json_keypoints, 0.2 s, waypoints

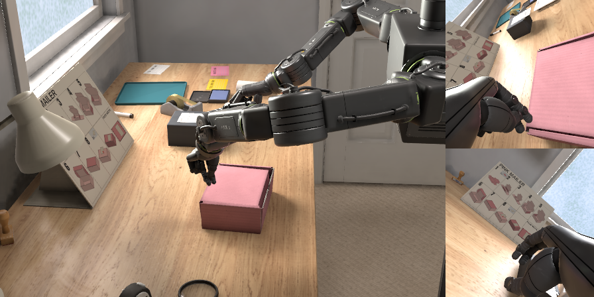R 507 -272 903, 36 8 -93, 93 2 36, 26, tips 12 20 104, 20 58 106, 5 58 105, -8 34 56, -18 33 50. L 540 89 879, -8 2 -100, -58 81 6, 0, tips 13 -50 98, 20 -38 104, 4 -32 100, -8 -37 47, -19 -35 43. Base. Camera 306 1399 1590, 14 -89 -43, -99 -14 -2
{"right": {"points": [463.9, -282.1, 1015.0, 485.4, -272.9, 895.1, 527.9, -272.1, 911.5], "thumb": [12.3, 20.2, 104.4], "index": [19.7, 58.3, 105.8], "middle": [5.2, 58.4, 105.2], "ring": [-8.1, 33.8, 55.8], "little": [-17.8, 33.1, 50.4]}, "left": {"points": [549.3, 86.8, 999.0, 533.7, 97.0, 880.1, 545.3, 80.8, 878.8], "thumb": [12.7, -50.2, 98.3], "index": [19.5, -37.5, 103.8], "middle": [4.2, -31.6, 99.5], "ring": [-8.2, -36.5, 47.2], "little": [-18.6, -35.0, 42.9]}, "base": [0.0, 0.0, 0.000]}

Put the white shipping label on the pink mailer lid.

{"right": {"points": [489.6, -340.0, 1011.5, 517.5, -335.2, 892.6, 559.4, -335.0, 911.4], "thumb": [12.1, 19.9, 104.5], "index": [19.7, 58.4, 105.8], "middle": [5.2, 58.6, 105.3], "little": [-17.3, 33.1, 49.9]}, "left": {"points": [527.7, 94.8, 1000.0, 516.7, 114.3, 881.7, 526.3, 96.9, 879.6], "thumb": [15.8, -61.7, 90.8], "index": [15.2, -27.1, 98.6], "middle": [4.1, -28.5, 97.4], "ring": [-8.3, -36.7, 47.1], "little": [-17.6, -34.2, 43.6]}, "base": [0.0, 0.1, 0.000]}
